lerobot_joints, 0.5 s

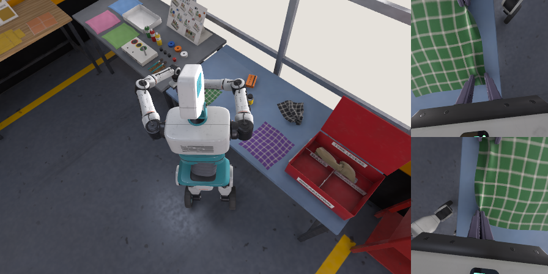R joints 86 -1 -101 75 -91 78 29, 448 64 14, 0 0 -100, 73 -68 0, 3. L joints 93 27 -113 66 102 -71 -96, 575 210 14, 1 0 -100, -73 68 -1, 30. Torso joints 356. Base. Camera -618 -163 1489, 48 10 -87, 5 -100 -8
{"right_j1.pos": 86.0, "right_j2.pos": -0.8, "right_j3.pos": -101.4, "right_j4.pos": 74.8, "right_j5.pos": -90.9, "right_j6.pos": 77.8, "right_j7.pos": 29.2, "right_grip.pos": 2, "left_j1.pos": 92.7, "left_j2.pos": 27.0, "left_j3.pos": -113.2, "left_j4.pos": 66.2, "left_j5.pos": 101.5, "left_j6.pos": -70.7, "left_j7.pos": -96.2, "left_grip.pos": 23, "t1.pos": 355.6, "forward.pos": 0.0, "left.pos": 0.0, "turn_left.pos": 0.0}

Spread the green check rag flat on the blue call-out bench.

{"right_j1.pos": 85.8, "right_j2.pos": -0.9, "right_j3.pos": -101.6, "right_j4.pos": 74.4, "right_j5.pos": -90.9, "right_j6.pos": 77.7, "right_j7.pos": 28.9, "right_grip.pos": 4, "left_j1.pos": 92.1, "left_j2.pos": 26.5, "left_j3.pos": -113.3, "left_j4.pos": 65.3, "left_j5.pos": 101.6, "left_j6.pos": -70.7, "left_j7.pos": -96.6, "left_grip.pos": 8, "t1.pos": 355.1, "forward.pos": 0.0, "left.pos": -0.1, "turn_left.pos": 0.0}
